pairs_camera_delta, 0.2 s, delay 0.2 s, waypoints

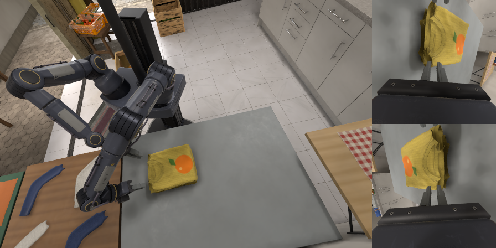R -233 159 881, 76 40 52, -65 52 55, 14. L -204 284 802, 67 6 74, 65 -52 -55, 14. Base. Camera 911, -14 -51 -85

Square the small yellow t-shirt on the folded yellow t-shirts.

R: position x=-1 y=-6 z=-6 grip=+5 | L: position x=-1 y=-5 z=-7 grip=+5 | base forward=+0 left=+0 turn_left=+0.0
